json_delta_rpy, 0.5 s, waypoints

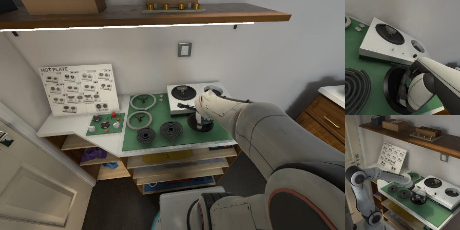R 487 -70 46, -4 2 -100, 87 -50 -4, 0, tips 25 54 153, 27 77 156, 9 62 90, -14 59 81, -31 59 73. Base. Head -7 46. Camera 21 147 631, 69 -8 -72, -12 -99 0

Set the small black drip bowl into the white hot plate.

{"arm": {"position": {"x": 45.9, "y": -27.6, "z": 76.7}, "rotation": {"roll": -0.1, "pitch": 0.4, "yaw": 11.7}, "thumb": {"thumb_x": 1.1, "thumb_y": 8.1, "thumb_z": -3.5}, "index": {"index_x": 1.2, "index_y": -9.0, "index_z": -5.1}, "middle": {"middle_x": 0.0, "middle_y": 0.9, "middle_z": -0.8}, "ring": {"ring_x": 0.1, "ring_y": 2.5, "ring_z": -1.1}, "little": {"little_x": 0.7, "little_y": -0.1, "little_z": -0.3}}, "base": {"forward": -0.2, "left": 0.4, "turn_left": 0.0}}
